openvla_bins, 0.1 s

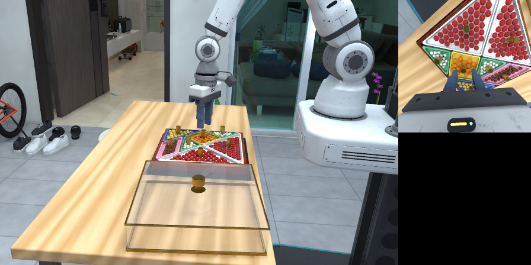R 16 -31 1099, -4 93 36, -53 29 -79, 33. Camera 460, 3 -93 -36

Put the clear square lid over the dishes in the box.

127 123 112 128 128 128 76
